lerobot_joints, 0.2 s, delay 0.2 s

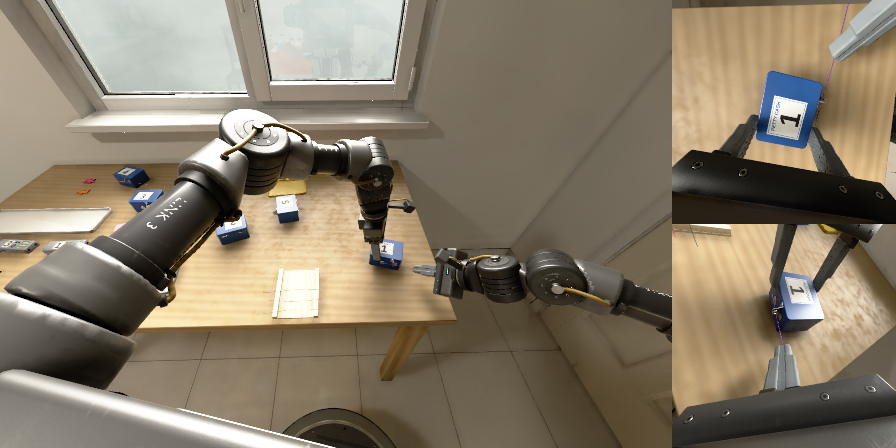R joints 66 48 -90 114 -28 -24 -142, 537 -137 43, 45 58 -68, 86 -8 50, 0. L joints 94 -4 -115 63 -57 19 -112, 593 -25 54, -1 -20 -98, -100 7 0, 69. Torso joints 687. Base. Camera 130 15 605, 69 13 -72, 18 -98 0
{"right_j1.pos": 65.9, "right_j2.pos": 47.9, "right_j3.pos": -90.1, "right_j4.pos": 114.3, "right_j5.pos": -28.3, "right_j6.pos": -23.5, "right_j7.pos": -141.9, "right_grip.pos": 0, "left_j1.pos": 94.1, "left_j2.pos": -3.8, "left_j3.pos": -115.3, "left_j4.pos": 63.3, "left_j5.pos": -57.4, "left_j6.pos": 19.4, "left_j7.pos": -111.6, "left_grip.pos": 63, "t1.pos": 687.3, "forward.pos": 0.0, "left.pos": 0.0, "turn_left.pos": 0.0}

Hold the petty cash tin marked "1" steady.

{"right_j1.pos": 66.1, "right_j2.pos": 44.5, "right_j3.pos": -89.9, "right_j4.pos": 113.9, "right_j5.pos": -29.2, "right_j6.pos": -26.1, "right_j7.pos": -140.1, "right_grip.pos": 0, "left_j1.pos": 94.0, "left_j2.pos": -3.8, "left_j3.pos": -115.3, "left_j4.pos": 63.2, "left_j5.pos": -57.4, "left_j6.pos": 19.5, "left_j7.pos": -111.6, "left_grip.pos": 54, "t1.pos": 687.3, "forward.pos": 0.0, "left.pos": 0.0, "turn_left.pos": 0.0}
